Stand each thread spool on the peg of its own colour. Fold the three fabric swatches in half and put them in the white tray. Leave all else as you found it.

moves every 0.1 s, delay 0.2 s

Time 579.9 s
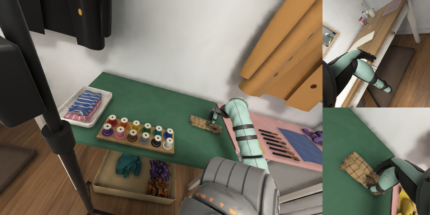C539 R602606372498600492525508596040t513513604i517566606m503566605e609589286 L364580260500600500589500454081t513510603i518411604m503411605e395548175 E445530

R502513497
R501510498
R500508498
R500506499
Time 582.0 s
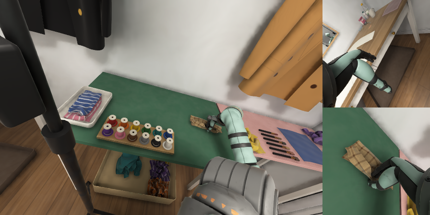C539 R603617370497600491529509595014t513523604i517548605m503552605e606595282 L364580260500600500589500454081t513510603i518411604m503411605e395548175 E445530

Rt500504500i500494499m500495500
Rt500504500i500494499m500494500
Rt500504500i500495498m500494499
Rt500505500m500494500
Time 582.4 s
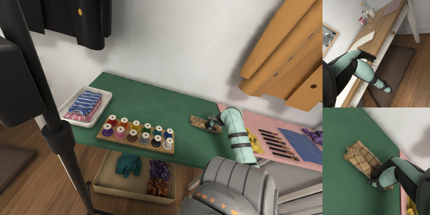C539 R603617370497600491529509595004t513527604i518542605m503546606e606595282 L364580260500600500589500454081t513510603i518411604m503411605e395548175 E445530

Rt500505500m500495500
hold
Rt501513496i499493497m500497498
Rt503523491i498487494m501494496
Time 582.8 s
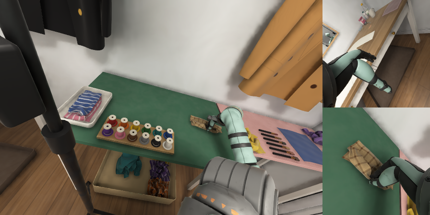C539 R603617370497600491529509595000t512528605i518539604m503539606e606595282 L364580260500600500589500454081t513510603i518411604m503411605e395548175 E445530

Rt504530485i497482490m501491494
Rt505529486
Ri497484491
hold
hold
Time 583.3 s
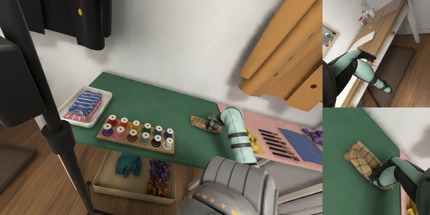C539 R603617370497600491528509595000t511531605i518537604m504538605e606595282 L364580260500600500589500454081t513510603i518411604m503411605e395548175 E445530

R500497499
R500495499
R501492500501499500500
R501490500501498500500
R501487500
R500485502501498500500e502495506
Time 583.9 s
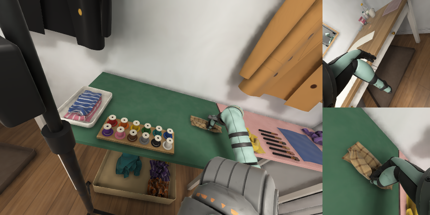C539 R603615370497600492528508596000t511531605i518537604m504538605e607594282 L364580260500600500589500454081t513510603i518411604m503411605e395548175 E445530

R501483503501497500500e501495508
R501481504501497500500t505528487
R502481505501497499500
R502481506501497499500
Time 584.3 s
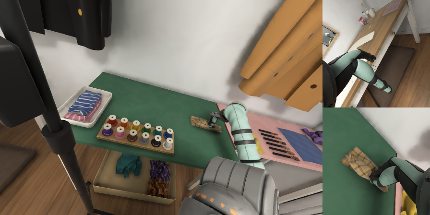C539 R603610371498600493524508597000t511531604i518537604m504538605e608592284 L364580260500600500589500454081t513510603i518411604m503411605e395548175 E445530

R501481508501497500500
R502482509501497500500
R503483510502497500500
R502484510502497500500
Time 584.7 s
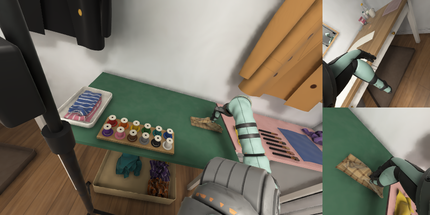C539 R603602375499600494519506598000t511531605i518537604m504539605e610586289 L364580260500600500589500454081t513510603i518411604m503411605e395548175 E445530

R502486508501497500500
R502488507501498499500
R501490506
R501492504501499500500
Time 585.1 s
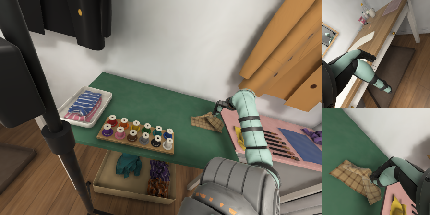C539 R604596380499600496515504599000t511531605i518537604m504539605e610583294 L364580260500600500589500454081t513510603i518411604m503411605e395548175 E445530

R501494502
R500495501
hold
hold
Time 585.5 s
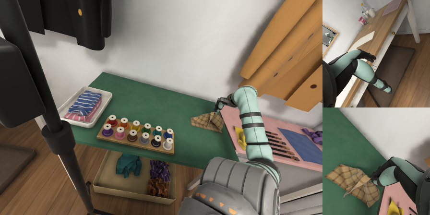C539 R605593382499600496514504599000t511531605i518537604m504539605e610582295 L364580260500600500589500454081t513510603i518411604m503411605e395548175 E445530

hold
hold
hold
hold
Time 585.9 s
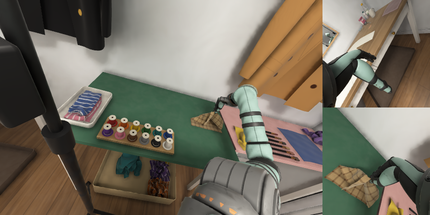C539 R605593382500600497514503599000t511531605i518537604m504539605e610581295 L364580260500600500589500454081t513510603i518411604m503411605e395548175 E445530

hold
hold
hold
hold
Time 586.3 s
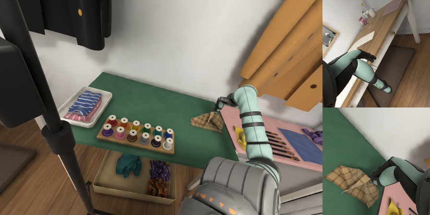C539 R605593382500600497514503599000t511531605i518537604m504539605e610581295 L364580260500600500589500454081t513510603i518411604m503411605e395548175 E445530

hold
hold
hold
hold
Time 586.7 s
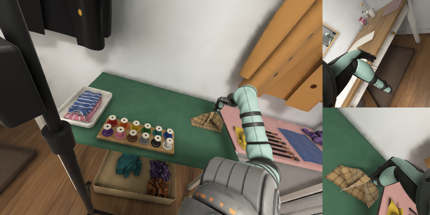C539 R605593382500600497514503599000t511531605i518537604m504539605e610581295 L364580260500600500589500454081t513510603i518411604m503411605e395548175 E445530

hold
hold
hold
hold
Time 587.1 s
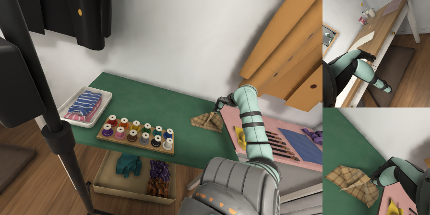C539 R605593382500600497514503599000t511531605i518537604m504539605e610581295 L364580260500600500589500454081t513510603i518411604m503411605e395548175 E445530

hold
R502500507
R504503516501500500500e491504515
R503505522503499500500
R503506525503500499500
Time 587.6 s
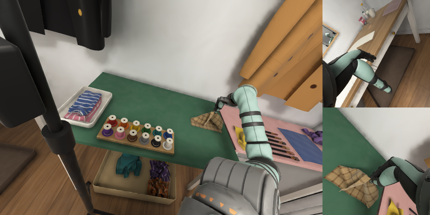C539 R605594385499600497514503599000t511531605i518537604m504539605e609582298 L364580260500600500589500454081t513510603i518411604m503411605e395548175 E445530

R503508527503500499500
R503511529504500499500
R503513530504500499500
R503516530504500499500
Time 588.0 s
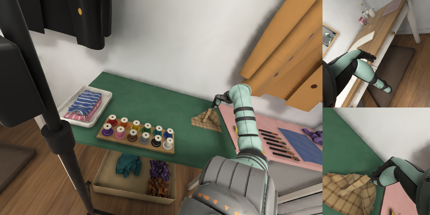C539 R607598396500600500513500599000t511531605i518537604m504539605e604582306 L365580260500600500589500454081t513510603i518411604m503411605e395548175 E445530

R503518528504500499500
R502518525505500499500
R501519521506500499500
R500519517506500499500
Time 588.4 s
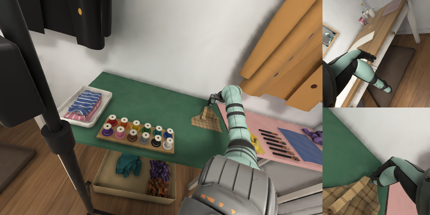C539 R608606410501600505513495599000t511531605i518537604m504539605e597582315 L365580260500600500589500454081t513510603i518411604m503411605e395548175 E445530

R500517513505500500500
R500514509504501500500
R500508504
hold
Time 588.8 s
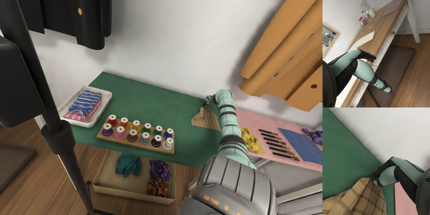C539 R608615417501599512513488598000t511531605i518537604m504539605e593583318 L365580260500600500589500454081t513510603i518411604m503411605e395548175 E445530

R501498499
hold
R500498499
hold
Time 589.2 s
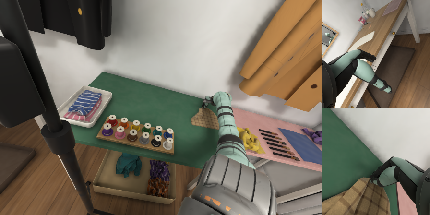C539 R608616418502599513514487598000t511531605i518537604m504538605e593584318 L365580260500600500589500454081t513510603i518411604m503411605e395548175 E445530

R500500499499500500500
R500501499497500500500
R500502499496500501500
R500502499496500501500
R500500499
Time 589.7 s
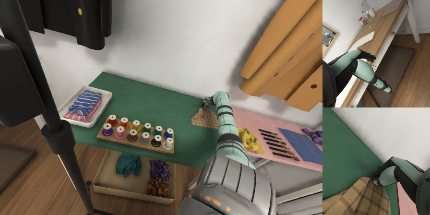C539 R608617418502599510514490599000t511531605i518537604m504538605e592582320 L365580260500600500589500454081t513510603i518411604m503411605e395548175 E445530

hold
hold
hold
hold
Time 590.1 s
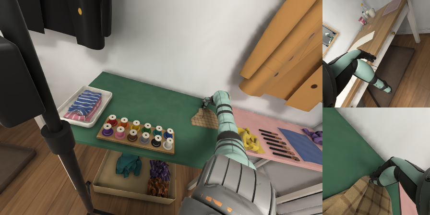C539 R608618418501600507514493599000t511531605i518537604m504539605e591582320 L365580260500600500589500454081t513510603i518411604m503411605e395548175 E445530

R500499499
R500500499
hold
R500500499
